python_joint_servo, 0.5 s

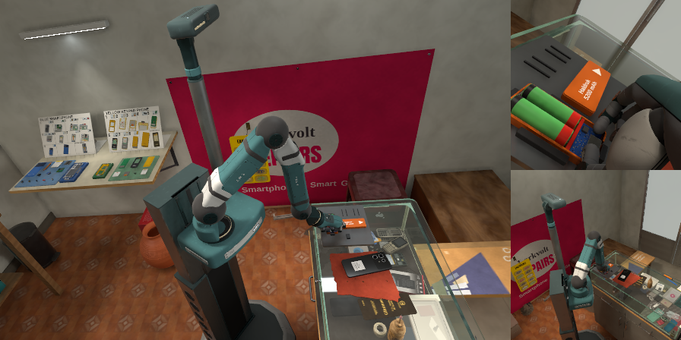R joints -49 40 135 -36 19, 337 358 1016, -8 20 -98, 83 56 5, 8, tips 18 30 106, 18 62 109, 6 44 68. Torso joints 838. Base. Camera 732 -439 2043, -55 57 -61, 78 61 -13
arm.servo_j([-0.856, 0.690, 2.351, -0.621, 0.326])
arm.gripper.move(0.008)
arm.move_thumb(0.018, 0.030, 0.106)
arm.move_index(0.018, 0.062, 0.109)
arm.move_middle(0.006, 0.044, 0.068)
torso.move(0.838)
base.move(0.000, 0.000, 0.000)

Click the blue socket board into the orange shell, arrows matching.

arm.servo_j([-0.859, 0.673, 2.357, -0.612, 0.328])
arm.move_index(0.018, 0.063, 0.108)
arm.move_middle(0.006, 0.043, 0.073)
